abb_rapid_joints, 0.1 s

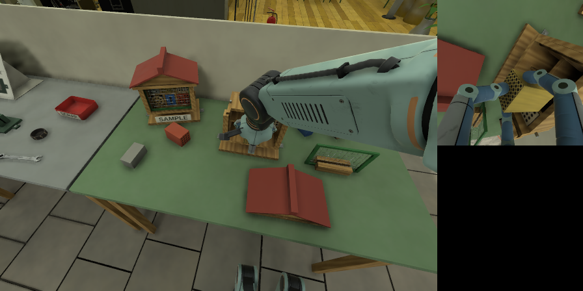R joints -30 3 112 -28 38 49, 440 189 162, 39 -1 -92, 92 -1 39, 37, tips 0 -10 141, 33 11 145, -32 11 145. Torso joints 157. Base. Camera 55 224 600, 61 12 -79, 19 -98 0
MoveAbsJ [-29.7,3.0,111.8,-27.6,38.4,48.5], vmax, fine, tool0;
g_MoveTo 37.0;
Set_thumb [0.0,-10.5,140.9];
Set_index [32.7,11.5,145.0];
Set_middle [-32.5,11.5,144.9];
Set_torso [156.6];
Set_base [0.0,0.0,0.0];

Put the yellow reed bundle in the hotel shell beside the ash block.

MoveAbsJ [-29.7,2.7,112.6,-28.7,37.0,49.1], vmax, fine, tool0;
g_MoveTo 21.8;
Set_thumb [0.0,-4.3,137.6];
Set_index [-5.3,3.4,127.0];
Set_middle [5.5,2.5,126.9];
Set_base [-0.1,0.2,0.0];
